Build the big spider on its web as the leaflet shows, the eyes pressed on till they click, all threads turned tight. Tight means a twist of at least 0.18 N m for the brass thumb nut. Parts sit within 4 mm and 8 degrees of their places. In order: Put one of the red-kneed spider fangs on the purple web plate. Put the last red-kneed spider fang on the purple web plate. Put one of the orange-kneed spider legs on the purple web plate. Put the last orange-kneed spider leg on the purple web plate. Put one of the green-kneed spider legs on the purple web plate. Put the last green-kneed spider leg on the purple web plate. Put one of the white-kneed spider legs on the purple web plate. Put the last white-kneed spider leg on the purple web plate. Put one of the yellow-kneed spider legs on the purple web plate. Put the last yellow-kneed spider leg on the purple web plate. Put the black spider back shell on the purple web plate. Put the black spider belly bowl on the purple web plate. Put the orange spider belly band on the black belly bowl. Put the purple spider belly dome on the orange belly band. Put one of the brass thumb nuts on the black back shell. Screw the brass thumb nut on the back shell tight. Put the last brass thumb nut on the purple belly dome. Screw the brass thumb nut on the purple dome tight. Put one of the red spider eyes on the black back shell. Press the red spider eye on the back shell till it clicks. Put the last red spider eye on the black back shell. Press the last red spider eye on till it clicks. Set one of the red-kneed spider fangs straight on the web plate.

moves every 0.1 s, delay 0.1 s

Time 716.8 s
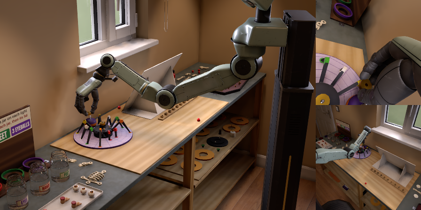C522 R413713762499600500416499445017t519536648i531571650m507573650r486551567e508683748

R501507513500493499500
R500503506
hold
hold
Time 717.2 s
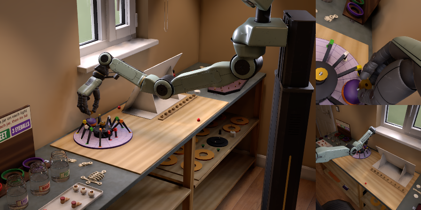C522 R413715767501600499422500438017t519536648i531571650m507573650r486551567e507679751

hold
R499502499499500500500
R499505498
R499505499499500500500
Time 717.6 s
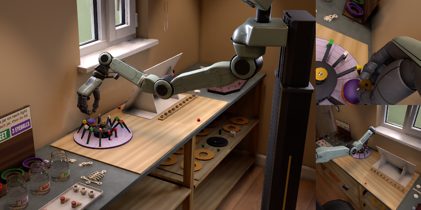C522 R413716767501600499422500438017t519536648i531571650m507573650r486551567e507679751

R500504500
R499502501
R499502500
hold
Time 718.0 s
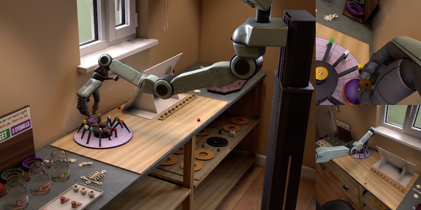C522 R413718767501600498422499438017t519536648i531571650m507573650r486551567e507678751

R500501498
R501501498
R502500499
R502500501
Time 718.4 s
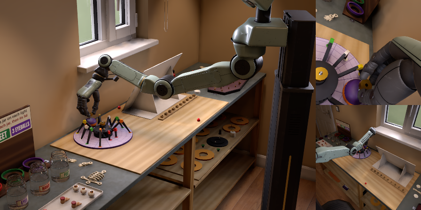C522 R413718766501600498422499438017t519536648i531571650m507573650r486551567e507680750

R501500502
R499500501
hold
R499501500
